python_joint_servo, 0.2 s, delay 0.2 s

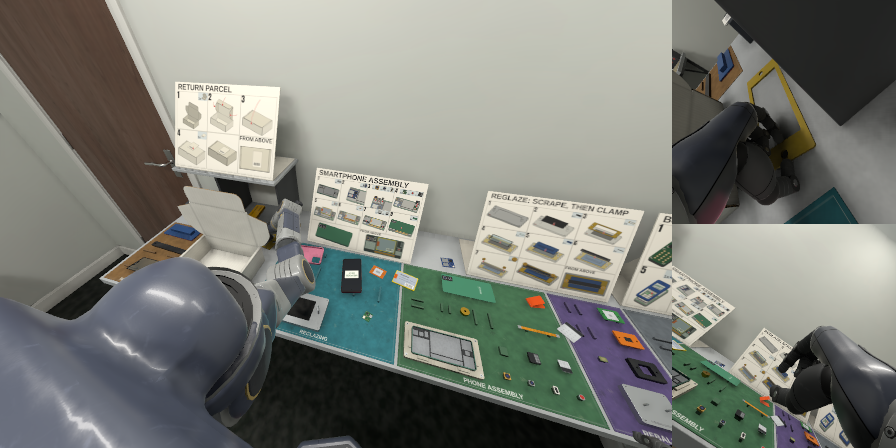R joints -4 7 62 99 87 -97 -77, 430 -282 174, 64 51 -57, 45 35 82, 9, tips 15 30 125, 16 63 125, 6 44 74, -10 40 66, -21 39 60. L joints 36 55 26 30 -57 -66 66, 439 686 -5, -5 -1 -100, 28 -96 0, 13, tips 17 -28 106, 18 -67 107, 6 -45 63, -10 -43 56, -21 -42 51. Torso joints 644. Base. Head 40 40. Camera 98 56 663, 58 49 -65, 64 -77 0
right.servo_j([-0.066, 0.130, 1.081, 1.736, 1.519, -1.692, -1.336])
right.gripper.move(0.009)
right.move_thumb(0.015, 0.030, 0.125)
right.move_index(0.016, 0.063, 0.125)
right.move_middle(0.006, 0.044, 0.074)
right.move_ring(-0.010, 0.040, 0.066)
right.move_little(-0.021, 0.039, 0.060)
left.servo_j([0.634, 0.956, 0.462, 0.524, -0.989, -1.157, 1.146])
left.gripper.move(0.013)
left.move_thumb(0.017, -0.028, 0.106)
left.move_index(0.018, -0.067, 0.107)
left.move_middle(0.006, -0.045, 0.063)
left.move_ring(-0.010, -0.043, 0.056)
left.move_little(-0.021, -0.042, 0.051)
torso.move(0.644)
base.move(0.000, 0.000, 0.000)
head.move(0.699, 0.699)

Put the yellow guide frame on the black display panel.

right.gripper.move(0.008)
right.move_index(0.015, 0.063, 0.125)
right.move_middle(0.006, 0.043, 0.074)
right.move_little(-0.021, 0.040, 0.059)
left.servo_j([0.628, 0.957, 0.464, 0.550, -0.984, -1.174, 1.127])
left.gripper.move(0.000)
left.move_thumb(0.017, -0.031, 0.105)
left.move_index(0.017, -0.064, 0.106)
left.move_middle(0.006, -0.045, 0.064)
left.move_ring(-0.011, -0.043, 0.057)
left.move_little(-0.021, -0.041, 0.052)
